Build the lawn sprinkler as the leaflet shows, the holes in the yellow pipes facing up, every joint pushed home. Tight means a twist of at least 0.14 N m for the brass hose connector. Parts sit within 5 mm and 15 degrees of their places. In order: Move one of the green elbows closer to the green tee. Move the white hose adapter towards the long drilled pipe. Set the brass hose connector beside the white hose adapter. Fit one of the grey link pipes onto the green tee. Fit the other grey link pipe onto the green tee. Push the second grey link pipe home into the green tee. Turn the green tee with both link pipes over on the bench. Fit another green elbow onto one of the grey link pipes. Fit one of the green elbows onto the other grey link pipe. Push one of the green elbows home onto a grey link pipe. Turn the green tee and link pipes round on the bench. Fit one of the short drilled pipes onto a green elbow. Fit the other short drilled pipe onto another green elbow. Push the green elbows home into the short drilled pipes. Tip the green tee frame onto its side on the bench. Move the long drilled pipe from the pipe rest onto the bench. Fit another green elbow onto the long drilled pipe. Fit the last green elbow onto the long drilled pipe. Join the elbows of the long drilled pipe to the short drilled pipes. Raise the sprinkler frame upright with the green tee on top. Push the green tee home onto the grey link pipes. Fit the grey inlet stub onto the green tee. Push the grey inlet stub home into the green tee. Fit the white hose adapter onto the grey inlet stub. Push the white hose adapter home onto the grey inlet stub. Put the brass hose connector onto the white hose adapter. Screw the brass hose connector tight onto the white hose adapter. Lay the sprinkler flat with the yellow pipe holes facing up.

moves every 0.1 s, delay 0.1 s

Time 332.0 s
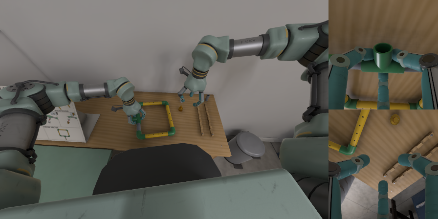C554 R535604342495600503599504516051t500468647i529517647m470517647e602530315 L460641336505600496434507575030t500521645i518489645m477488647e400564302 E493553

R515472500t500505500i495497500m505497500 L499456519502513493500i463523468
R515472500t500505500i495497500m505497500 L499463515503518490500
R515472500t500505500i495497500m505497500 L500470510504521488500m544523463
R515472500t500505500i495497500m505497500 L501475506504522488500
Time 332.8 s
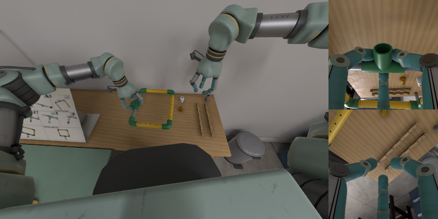C554 R544588343496600502599504516025t500481647i518510647m482510647e608521308 L461620345521598498466509593029t500521645i518489645m477487647e396554300 E493553

R515471501t500505500i495497500m505497500 L501480503507522487500
R514471501t500505500i495497500m505497500 L502480503508522488500
R511472500499500499500t500505500i495497500m505497500 L501480503509522488500
R506474498t500505500i495497500m505497500 L501480503510521488500
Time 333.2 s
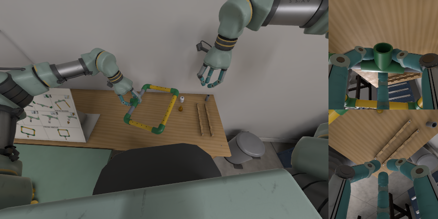C554 R550578344497600502599503516010t500488647i512507647m488507647e611517303 L462614347534594499493503600029t500521645i519490645m478487647e392554297 E493553

R498476497t500505500i495497499m505497499 L501480503510521488500
R491478496t500505500i494497499m506497499 L502480503510521488500
R485479495t500503498i494497497m506497497 L502480503511521489500t500469481i459521467m541526462
R482481494t500507496i490494494m510494494 L501480503512520489500
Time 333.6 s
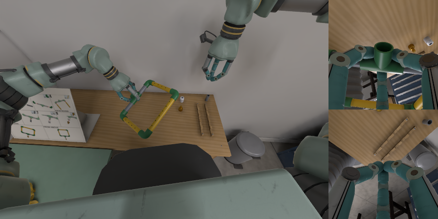C554 R549571343497600501599503516000t500493647i507504647m493504647e609513303 L463608348545589500516492598029t500521645i521491646m480485647e389555295 E493553

R478486493t500504498i494496497m506496497e481487507 L501480503512520489500
R475491493500500499500 L502480503512519489500
R472496493 L502480503513519489500
R470499493 L502481503514519489500
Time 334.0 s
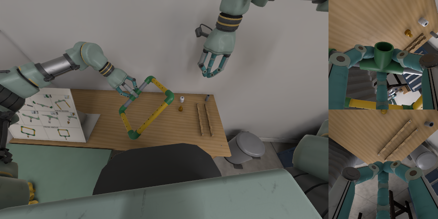C554 R543567342498600501599502516000t500493647i507504647m493504647e603509304 L464602350555584501535476591029t500521645i521491646m481485647e388556293 E493553

R470501493 L502481503514519489500
R470501493 L502481503515518489500i458519466m539527462
R470502493499500500500 L503482502515517489500
R470503493 L503482501516517489500
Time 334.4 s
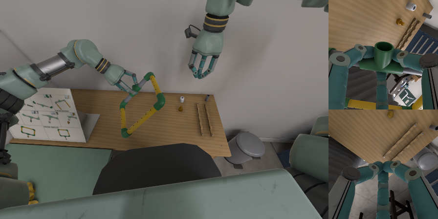C554 R533567340498600501599502516000t500492647i507504647m493504647e597508308 L465597351564577502548457577029t500521645i521492646m481485646e386558292 E493553

R469503494 L503484500516517489500
R469504494 L503485499517516489500i457518466m538528463
R470504494 L503487498517516490500
R470505494 L504488497517515490500
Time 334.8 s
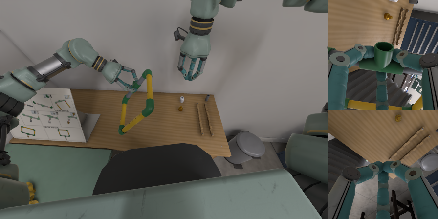C554 R524569338499600500599501516000t500492647i507504647m493504647e589508312 L466592352573568503554439558029t500521645i521492646m481485646e385561290 E493553

R471505494500500500500 L504490496518515490500
R471506494 L505491495518514490500
R471506494 L505493494519513490500t500469482i456518466m538529463
R470506494500500500500 L505493493519513490500
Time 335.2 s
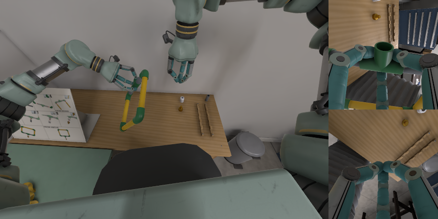C554 R516571337499600500599501516000t500492647i507504647m493504647e583508315 L467589351579561504555426538029t500521645i521491646m481486646e384564289 E493553

R470506495 L505496492520512490500
R471506495 L506496491520512490500
R471506495 L506498490520511490500
R472505494500500500500 L507499489521511490500
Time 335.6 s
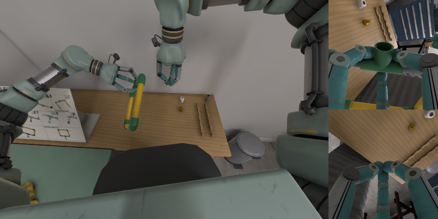C554 R506573335499600500599501515000t500492647i507504647m493504647e575509317 L469588349586551505550414513029t500521645i521491646m480486646e383569286 E493553

R473505495 L507501488521510491500
R475505494 L507502487521510491500
R476505495 L507504486521509491500i456517466m538529462
R476505495500500500500 L508505485522509490500
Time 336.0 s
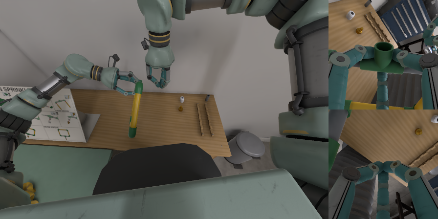C554 R497575334499600500599501515000t500492647i507504647m493504647e567510319 L471588346591541505541410487029t500521645i521491646m480486646e382576283 E493553

R479505496i495498497m505497497 L508506484523508490500
R481504496 L509507483523507490500
R483504496 L509508483523506491500
R485503496 L509508483523506491500i460519467m542527462
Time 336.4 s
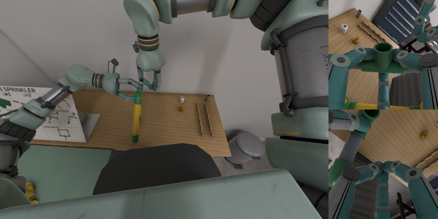C554 R490577333500600500599500515000t500493647i507504647m493504647e560511321 L473590342595530506530413461029t500521645i518489646m477488647e382584279 E493553

R486503497 L509507483523505491500
R486503497500500500500 L509507483523505491500
R486503497 L509507483523504491500i462521468m543525461
R487503497m505498497 L509508484523503491500
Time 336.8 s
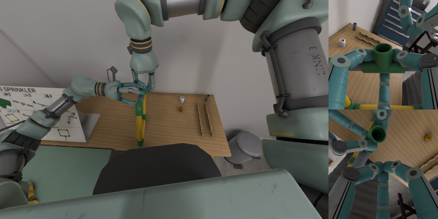C554 R484578332500600499599500515000t500493647i507504647m493504647e553512321 L476593337598518506518425436029t500521645i517489645m476489647e383595272 E493553

R487503497 L508508485521502491500
R488503497 L507509487519502492500
Ri495497497m505497497 L505511490514501495500i462521468m544524461
L504513493509501497500
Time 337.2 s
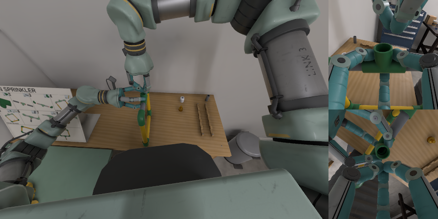C554 R481579332500600499599500515000t500493647i507504647m493504647e550512321 L478595333599508507510439422029t500522645i517489645m476489646e385601269 E493553

L503511496
hold
R501499499
hold
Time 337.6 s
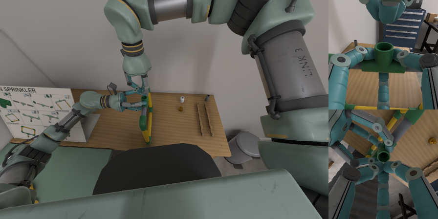C554 R479580332500600500599500515000t500493647i507504647m493504647e549513322 L479599331600505506508445417029t500522646i519491646m478488646e386605267 E493553

hold
Rt500503498
R501500499
R502507499
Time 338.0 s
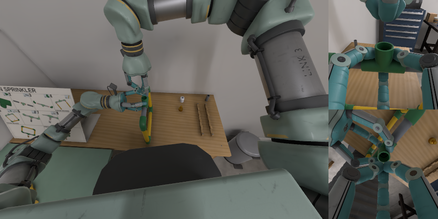C554 R479580332500600499599500515000t500493647i507504647m493504647e549513322 L479599331600505506508445417029t500522646i519491646m479488646e386605267 E493553

R502515499 L501499499
R503521499
R503521499
R503518499
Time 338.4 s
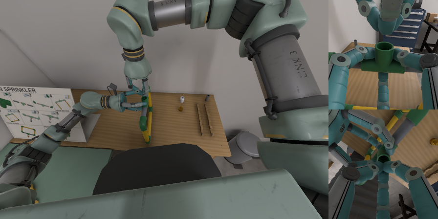C554 R479584332500600500599500516000t500493647i507504647m493504647e549515323 L479599331600505506508445417029t500522646i520491646m479488646e386605267 E493553

R502515499
R501515499 L501502499e500498501
R501517499 L501505499
R501519498 L501510499
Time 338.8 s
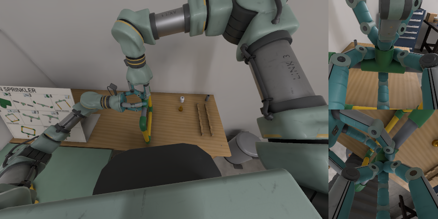C554 R480590332500600500599500515000t500493646i506504646m494504647e549518324 L479599331600505506508445417029t500522646i520492646m479488646e386605267 E493553

R502524499t500515491i481489486m520489486 L501514499
R502529499t500527481i468482470m532482470 L501517499
R502533500t500533474i462478458m538478458 L501519499m540524463
R501530500i462478459m538478459 L501516500
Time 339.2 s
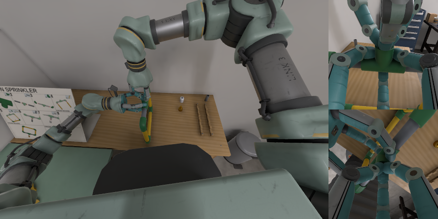C553 R479593333499600501599501515000t500495645i504503644m495503645e548521327 L478602333600504506508445417029t500523646i520492646m480488645e386606268 E493553

Ri463478461m538478460 Lt500466479i459520466m540523468
hold
hold
R500500502500500500500 L500500502499500500500
hold
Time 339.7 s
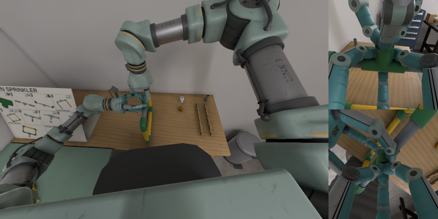C553 R479594333498600501599501515000t500496644i504504644m495503645e548522327 L478603333600504506507445417029t500523646i520493646m480488645e387607268 E493553

hold
R501501500 L501500500
hold
Ri464478461m537478460
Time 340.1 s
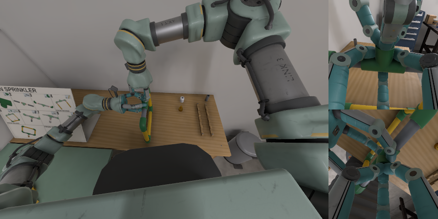C553 R479594332498600501599501515000t500495645i504504645m495503645e549521326 L478603332600503506507444417029t500523646i520493646m480488645e387606267 E493553

R502499498t500522484i472483474m529483473
R502496499t500498497i496497494m505497493
R507488501499498500500t500479502i517509502m483509501
R513480505500496500500t500478502i520511502m480512502
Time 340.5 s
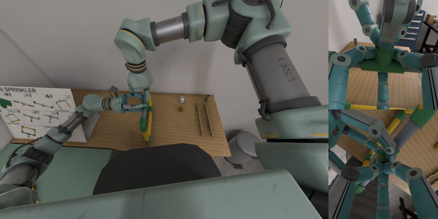C554 R479594332498600501599501515000t500493645i505503645m495503645e549521325 L478603332600503506507444417029t500523646i520492646m480488646e387606266 E493553

R528485513500492500500t500481503
R544498520500488500500
R556513526500484500500t500498500
R561521529500482500500
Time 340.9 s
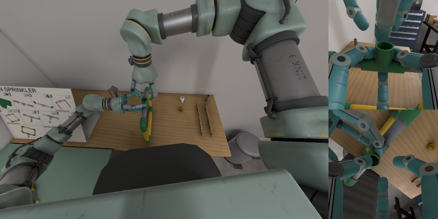C554 R486590335498600501598501522040t500471647i524513647m476514647e555519325 L478603332600503506507444417029t500522646i520492646m480488646e387606266 E493553

R562524529500482499500
R562524529500482499500
R562524529500482499500
R562525529500482499500
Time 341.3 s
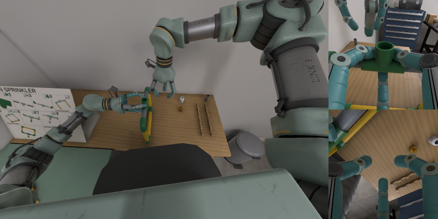C554 R504597345499600500592501540042t500471647i525514647m475515647e571523325 L478603332600504506507444417029t500523646i520492646m480488646e387606266 E493553

R562525529500482500500 Lm540524467
R562525529500482500500
R562524529500482500500
R562525529501481499500
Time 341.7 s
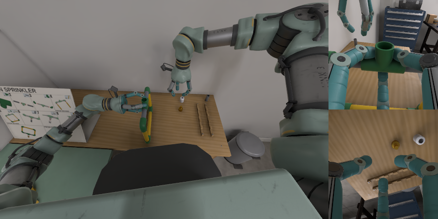C554 R525606356499600500581501559042t500471647i525514647m475515647e587529323 L478603332600504506507444417029t500523646i520492646m480488646e387606266 E493553

R562524530501481499500
R561524530501481499500
R561525530500482499500
R561524529500482500500
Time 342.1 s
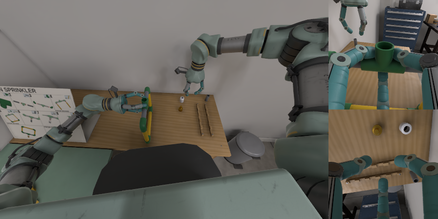C554 R544614366499600500567500574042t500471647i525514647m475515647e596535320 L478603332600504506507444417029t500523646i520492646m480488646e386606266 E493553

R562525529500482500500
R561524529500481500500
R561524529501481499500
R559524528501482499500
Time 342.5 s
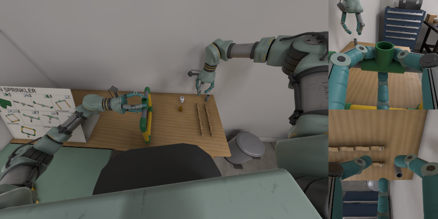C554 R563622375499600499551501586042t500471647i525514647m475515647e600541319 L478603332600504506507444417029t500523646i520492646m480488646e386606266 E493553

R548525523501485499500
R535525516500490499500
R520519508500494499500
R509511503
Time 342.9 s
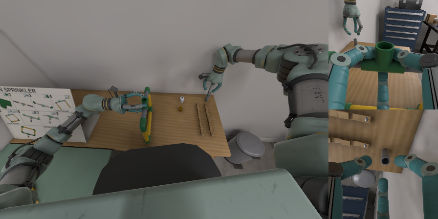C554 R578630383500600499538501593042t500471647i525514647m475515647e600548320 L478603332600504506507444417029t500523646i520492646m480488646e386606266 E493553

R502503500501499500500
hold
hold
hold
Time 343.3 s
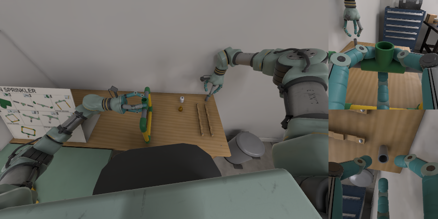C554 R579632383500600500536500593042t500471647i525514647m475515647e600549320 L478603332600504506507444417029t500523646i520492646m480488646e386606266 E493553

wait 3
R499498499
hold
hold
R498507498500499500500
R497516498
R497522498
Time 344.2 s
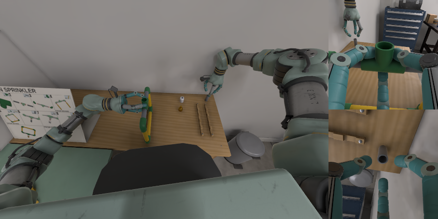C554 R579634384500600500536500593042t500471647i525514647m475515647e600550320 L478603332600504506507444417029t500523646i520492646m480488646e386606266 E493553

R497522498
R498520498
R499518498
R500513499
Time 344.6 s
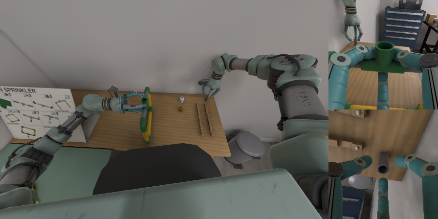C554 R578641383500600500536500593042t500471647i525514647m475515647e598554321 L478603332600504506507444417029t500523646i520492646m480488646e386606266 E493553

R500507499
hold
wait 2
Rt500505500i496498500m504498500
Ri495498500m505497500
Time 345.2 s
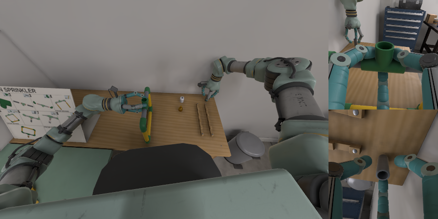C554 R578643383500600500536500593042t500471647i525514647m475515647e598556321 L478603332600504506507444417029t500523646i520492646m480488646e386606266 E493553

Rt500505500i495498500m505497500
Rt500505500i495497500m505497500
Rt500505500i495497500m505497500
Rt500505500i495497500m505497500
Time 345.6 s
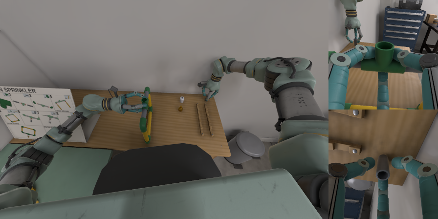C554 R578643383500600500536500593028t500478647i519511647m481511647e598556321 L478603332600504506507444417029t500523646i520492646m480488646e386606266 E493553

Rt500505500i495497500m505497500
Rt500505500i495497500m505497500
Rt500501500i495497500m501499500
Rt500504498i495497497m506496497
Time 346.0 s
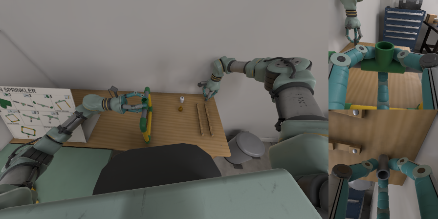C554 R578643383500600500536500593019t500483647i515509648m485509648e598556321 L478603332600504506507444417029t500523646i520492646m480488646e386606266 E493553

Rt500510495i487493492m514492492
Rt500517491i481489487m521488486
Rm521488486
hold
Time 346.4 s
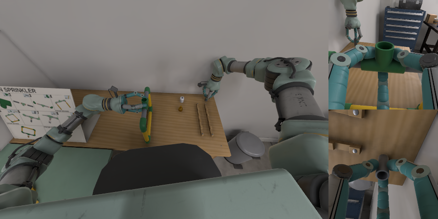C554 R578643383500600500536500593016t500484646i513507646m486508647e598556321 L478603332600504506507444417029t500523646i520492646m480488646e386606266 E493553

Rm520488487
Lm540524466
R500496498
R500484498
R500469498
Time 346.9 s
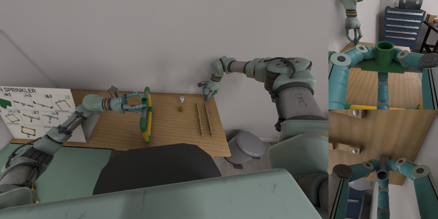C554 R578643383500600500536500593015t500484646i513507646m486508646e598555321 L478603332600504506507444417029t500523646i520492646m480488646e386606266 E493553

R500455497500501500500
R499447494500502500500
R499441488500505500500m519487488
R499436482500508500500
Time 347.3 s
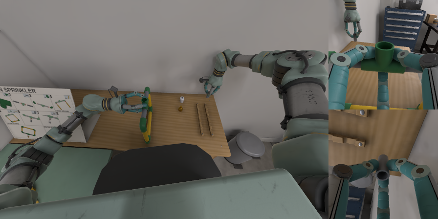C554 R578632383500600500536500593015t500484646i513507646m486508646e600549320 L478603332600504506507444417029t500523646i520492646m480488646e386606266 E493553

R500433476500510500500
R500431473499512500500
R500431471499512500500
R500431471499513500500e512459478
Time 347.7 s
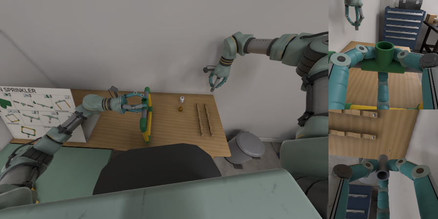C554 R578609376500600500546500589015t500484646i513507646m486508646e608533312 L478603332600504506507444417029t500523646i520492646m480488646e386606266 E493553

R499431471500512500500
R498431472500513500500
R497431471500513500500
R494433470499513500500
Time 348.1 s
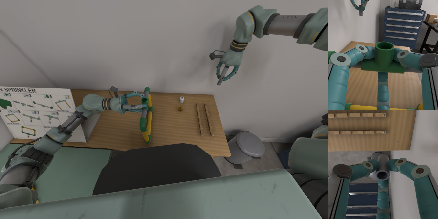C554 R578588368500600501558500581015t500484646i513507646m486508646e612521305 L478603332600504506507444417029t500523646i520492646m480488646e386606266 E493553

R484438467499514500500
R473446464499515500500
R458460462499515500500m519486488
R448473462500515500500
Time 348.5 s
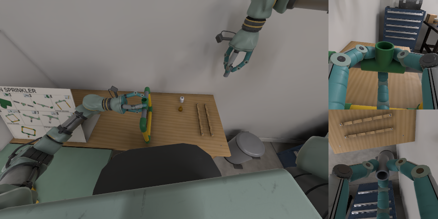C554 R573570358500600500570500572015t500484646i513507646m486508646e613511299 L478603332600504506507444417029t500523646i520492646m480488646e386606266 E493553

R440485463500514500500
R437493464500513500500
R435497465500513500500
R435499466499513500500
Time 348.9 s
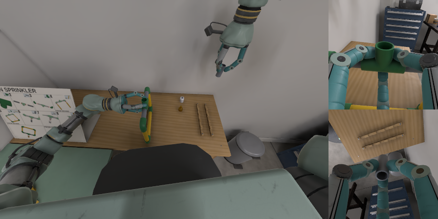C554 R555565346500600500580500560015t500484646i512507646m485508647e607508301 L478603332600504506507444417029t500523646i520492646m480488646e386606266 E493553

R434499466499513500500e465489519
R434500467500513500500e460488519
R433501469500513501500
R432504472500513501500
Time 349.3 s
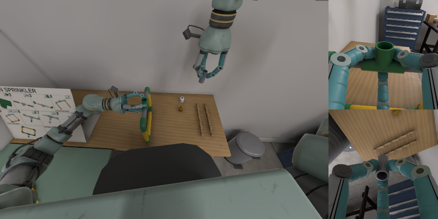C554 R535565336501600500587499549015t500484646i512507646m485508647e596504306 L478603332600504506507444417029t500523646i520492646m480488646e387607266 E493553

R431507479500513501500
R430510485500513500500
R430514493500513500500
R430517499500513501500
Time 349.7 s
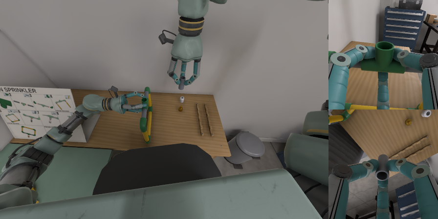C554 R516567330501600500593499538015t500484646i512507646m485508647e583503312 L478603332600504506507444417029t500523646i520492646m480488646e387606266 E493553

R431519504500513501500
R433520506500512501500
R440519506500511501500
R450518505500509501500
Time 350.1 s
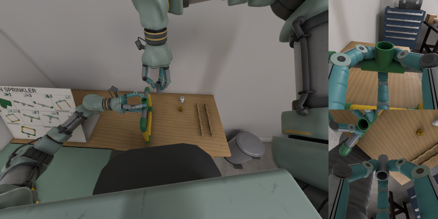C554 R494573330501600500597499524015t500484646i512507646m485508647e563505318 L478603332600504506507444417029t500523646i520492646m480488646e387606266 E493553

R465517503500507501500
R478517502
R490518501t499517491i483490490m520486487
R497518500501501500500
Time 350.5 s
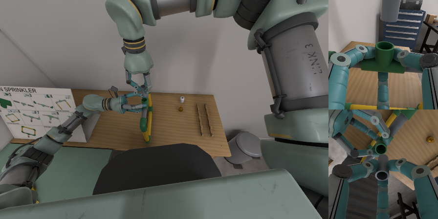C554 R481578332500600499599500516015t500484646i512507646m485508647e550510320 L478603332600503506507444417029t500523646i520492646m480488646e387606266 E493553

R500514499
hold
hold
hold
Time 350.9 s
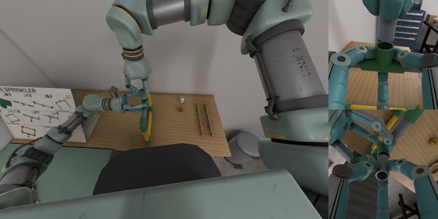C554 R479584332500600500599500515015t500484646i512507646m485508647e548513321 L478603332600503506507444417029t500523646i520492646m480488646e387606266 E493553

hold
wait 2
R503499499
hold
R503499500
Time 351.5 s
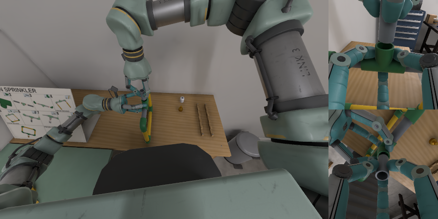C554 R479584332500600500599500515015t500484646i512507646m485508647e548513322 L478603332600503506507444417029t500523646i520492646m480488646e387607266 E493553

hold
hold
R502499499
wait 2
R501501500498500501500
